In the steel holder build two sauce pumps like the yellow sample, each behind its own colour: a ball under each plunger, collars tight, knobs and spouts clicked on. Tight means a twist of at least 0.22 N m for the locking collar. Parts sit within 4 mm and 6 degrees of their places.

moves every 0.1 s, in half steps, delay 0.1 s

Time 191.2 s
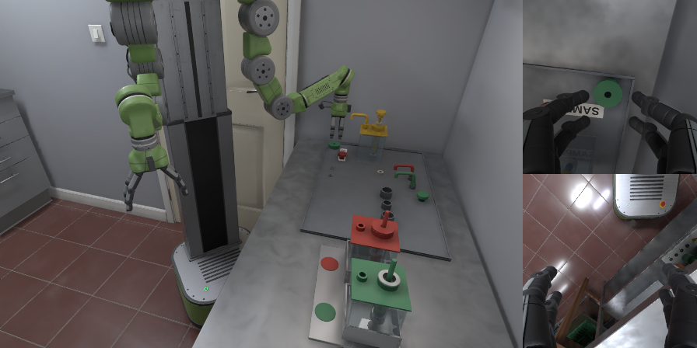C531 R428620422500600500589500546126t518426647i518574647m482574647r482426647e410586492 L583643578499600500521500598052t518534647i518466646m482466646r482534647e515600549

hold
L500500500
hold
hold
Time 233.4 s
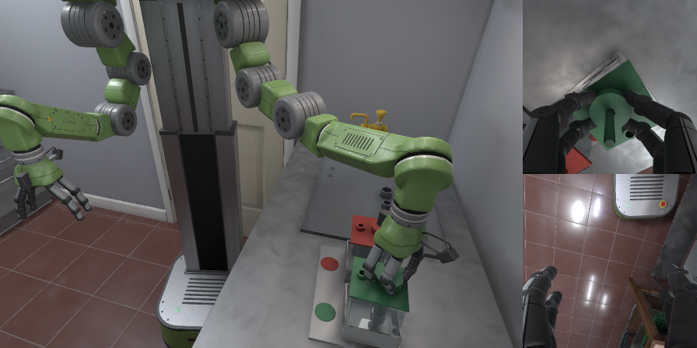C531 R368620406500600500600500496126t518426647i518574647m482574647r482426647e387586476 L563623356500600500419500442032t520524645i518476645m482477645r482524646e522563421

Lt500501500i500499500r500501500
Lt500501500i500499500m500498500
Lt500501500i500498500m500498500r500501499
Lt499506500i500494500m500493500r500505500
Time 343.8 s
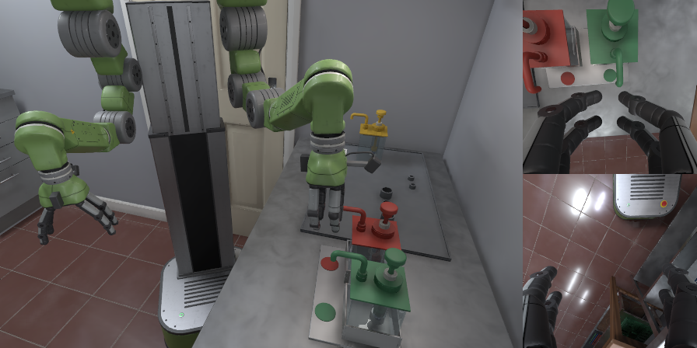C531 R390624393500600500598500522126t518426647i518574647m482574647r482426647e390588465 L530598372508599486466490407019t518518646i518482646m482482647r482518647e502568447

L427496561489510494500
L444498547492508497500
L464498532
L481500517498502501500
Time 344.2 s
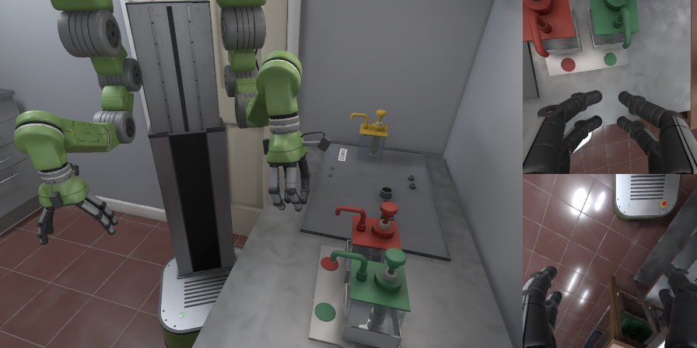C531 R389624393500600500598500522126t518426647i518574647m482574647r482426647e390588465 L516597384512597477459483410019t518518646i518482646m482482647r482518647e493575464

L493500508
hold
hold
hold
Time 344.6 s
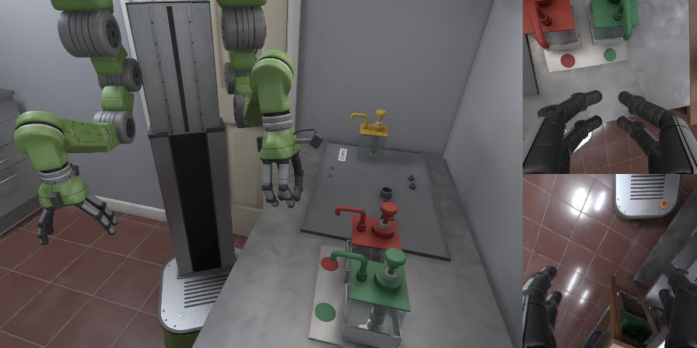C531 R390624392500600500598500522126t518426647i518574647m482574647r482426647e390588465 L513597386511596475458482411019t518518646i518482646m482482647r482518647e492576467

hold
hold
hold
hold
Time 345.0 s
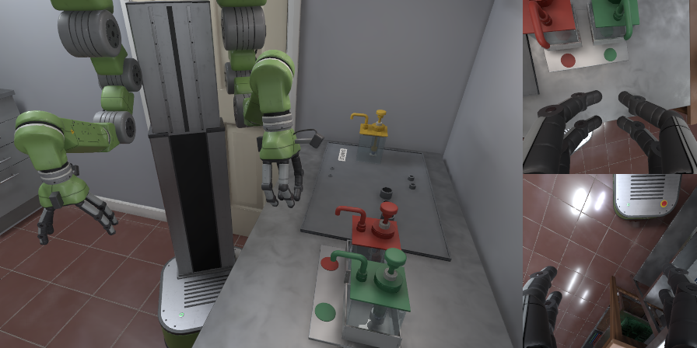C531 R390624392500600500598500522126t518426647i518574647m482574647r482426647e390588465 L513597387511596475458482411019t518518646i518482646m482482647r482518647e492576467

hold
hold
hold
hold
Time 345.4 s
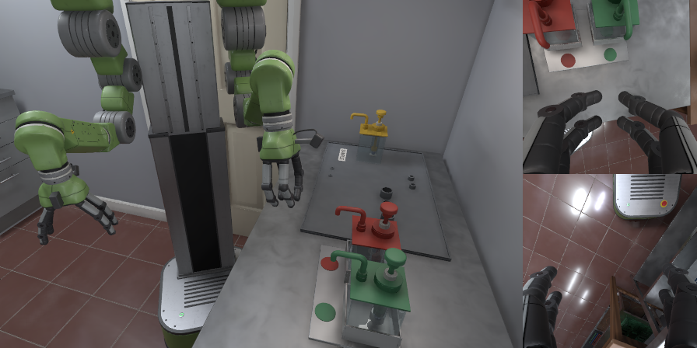C531 R390624392500600500598500522126t518426647i518574647m482574647r482426647e390588465 L513597387511596475458482411019t518518646i518482646m482482647r482518647e492576467

done
